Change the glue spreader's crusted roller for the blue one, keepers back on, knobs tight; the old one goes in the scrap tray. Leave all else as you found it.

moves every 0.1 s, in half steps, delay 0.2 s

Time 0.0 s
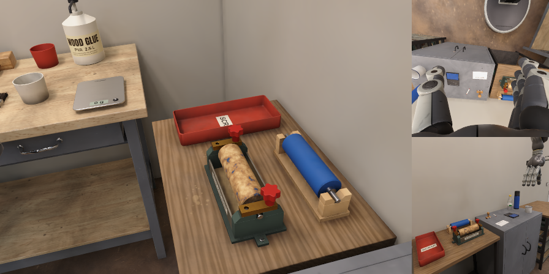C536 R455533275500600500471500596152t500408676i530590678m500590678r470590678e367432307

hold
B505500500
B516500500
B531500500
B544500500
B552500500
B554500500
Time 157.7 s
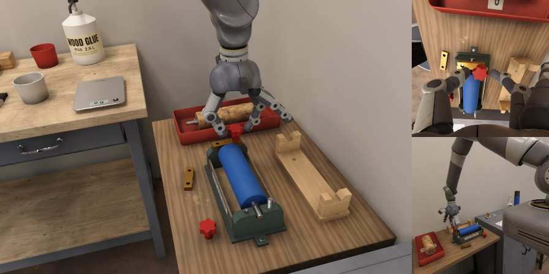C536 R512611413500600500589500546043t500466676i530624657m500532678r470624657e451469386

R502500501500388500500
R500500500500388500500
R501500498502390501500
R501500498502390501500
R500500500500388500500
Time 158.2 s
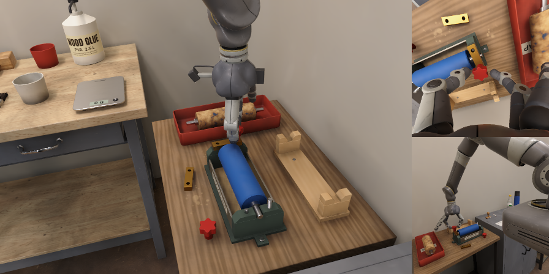C536 R512611413500600500500500600043t500466676i530624657m500532678r470624657e457469375

R499500502500388500500
R498500499499396502500
R501500498500436500500
hold
hold
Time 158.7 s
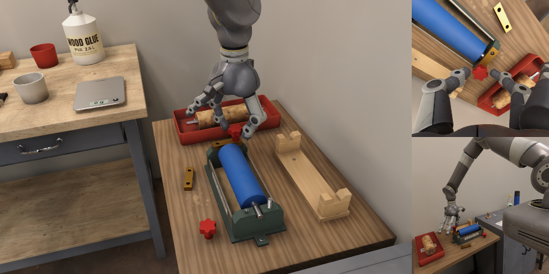C536 R512611412500600500420500559043t500466676i530624657m500532678r470624657e463470365

hold
Rt500504500m500496500
Rt500505500
Rm500496500
Rt500505500m500496500
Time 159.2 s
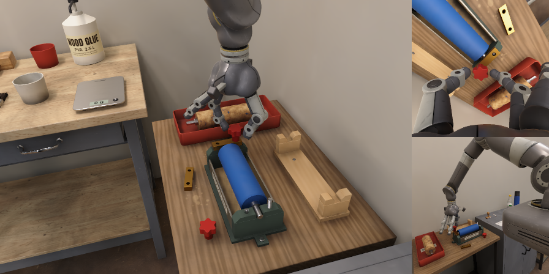C536 R512611413500600500419500559038t500468676i530624657m500530678r470624657e463470365

Rt500504500m500496500
R498500499500510500500t500504500m500496500
R498500499500548500500t500504499m500494498r500500501
R500500500500586500500t500514495i500495505m500478492r500496504e482492536
R500500500500604500500t500524490i500493506m500464483r500493506
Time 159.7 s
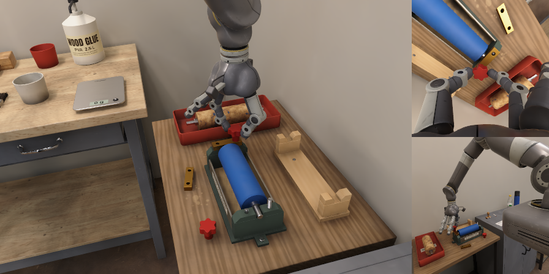C536 R512611413500600500430500571031t500472676i530624657m500526678r470625657e462470367

R500500500500608500500t500527488i500493506m500460480r500493506
R500498500500608500500t500528488i500492506m500460480r500492506
R500498500500606500500t500527489i500492506r500492506
R500498500500606500500i500492506r500492506
R500498500500608500500i500492505r500492505
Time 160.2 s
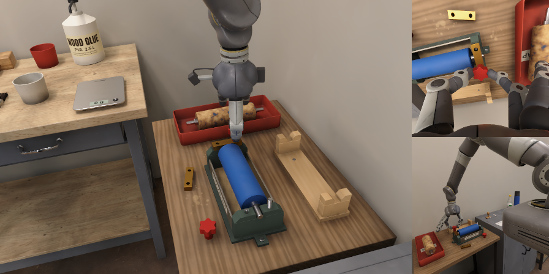C536 R512611413500600500525500597027t500474675i530614666m500524677r470614665e456468377

R500498500500608500500i500492505r500492505
R500498500499606502500i500493504r500492505
R500498500499606502500i500493504r500492505
R500498500500606500500
R500498500500606500500
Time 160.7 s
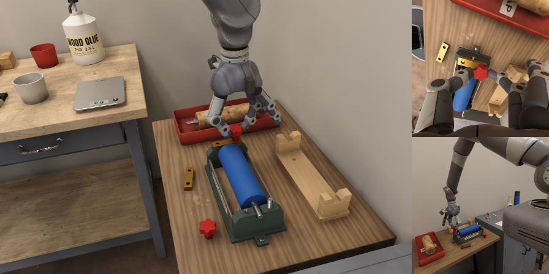C536 R512612413499600500596500528027t500474675i530603673m500524677r470603673e450469387

R501498498500608500500i500497501r500499500
R501498498500608500500
R500498500500606500500i500497501
R500498500499606502500i500496501r500498501e469520547
R501496498499608502500
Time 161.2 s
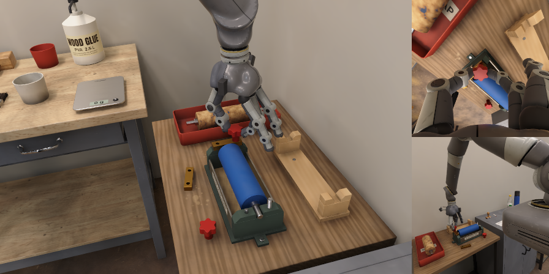C536 R512612413500600501573500432027t500474675i530598675m500524677r470599675e444472398

R498498499498606499500
R498498499500606500500
R499498497500606500500
R499496497500604500500
R498496499500588500500
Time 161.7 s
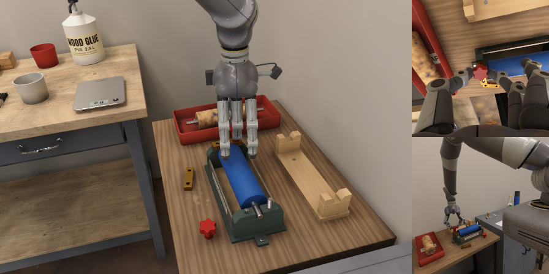C536 R512612413500600500479500402027t500474675i530594676m500524677r470597676e436479409

R500496500500570500500
R500496500500564500500
R498496499500562500500
R498496499500562500500
R498496499500562500500
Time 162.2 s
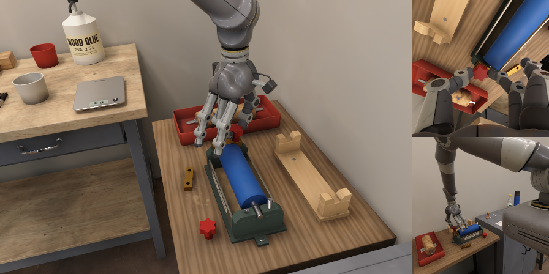C536 R512612413500600500420500440027t500474675i530594676m500524677r470597676e431485416

R498496499500562500500
R498496499500560500500
R500496500500548500500
R498496499500532500500
R498500499500498500500
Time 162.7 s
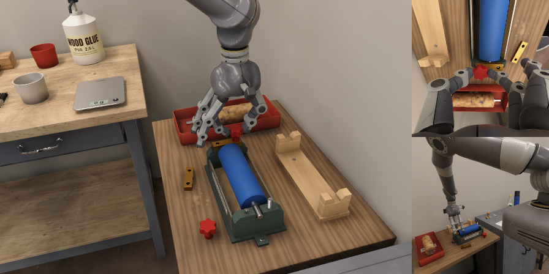C536 R512612413500600500401500487027t500474675i530594676m500525677r470597676e428491421

hold
hold
hold
hold
R500498500500502500500t500523491m500465485r500499500
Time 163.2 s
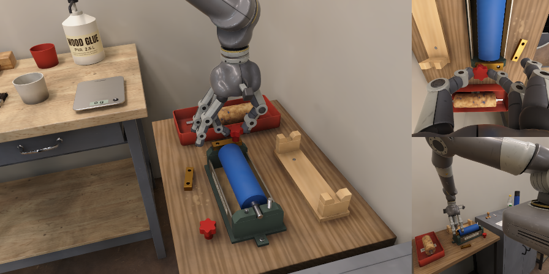C536 R512612413500600500401500485027t500474675i530594676m500524677r470597676e428490420

Rt500510497m500485495
Rt500499500m500500501r500501500
Rt500498500m500501500r500501500
Rt500497500m500502500
R501498498t500497499m500503499
R499480497t500489500i500512494m500511500r500511494
R498464499500498500500t500481500i500517491m500519500r500519488
R490466497500488500500t500478500i500521488m500522500r500520487
R480478491500474500500t500483500i500515490r500516488
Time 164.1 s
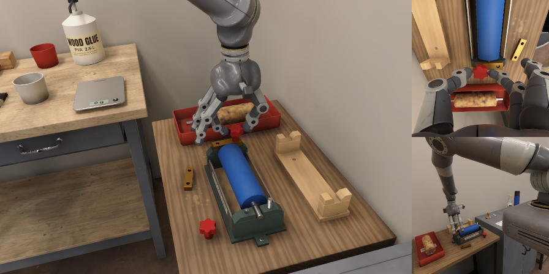C536 R512609413500600500401500486044t500466675i530600673m500533678r470603673e427488420

R462488483500452500500i500512491r500510492
R444494477499428502500i500509493m500503500r500506495
R431496472499410502500r500504497
R424500468499402502500
R422506467499400502500i500501499
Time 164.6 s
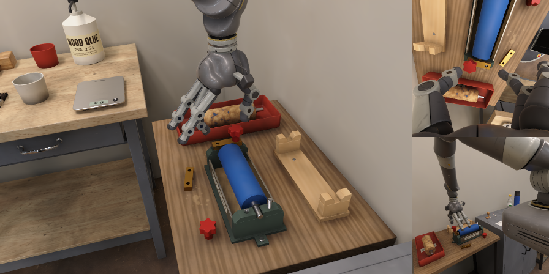C536 R502604408500600500418500443082t500446676i530623659m500552678r470624658e423473414

R426516469499404502500r500501499
R440544475497424501500r500502498
R459572483497448501500
R479586493499472502500
R491586495499490502500
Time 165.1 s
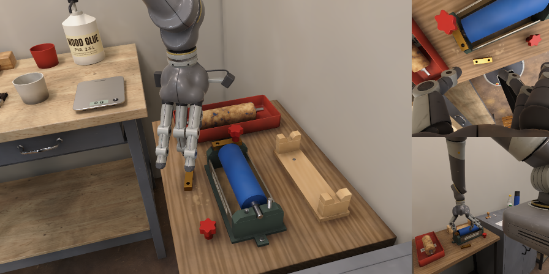C536 R483611400500600499488499401082t500446676i530624657m500552678r470623659e425464405

R498572496500498500500
R498552499
R500526500
hold
R500500500
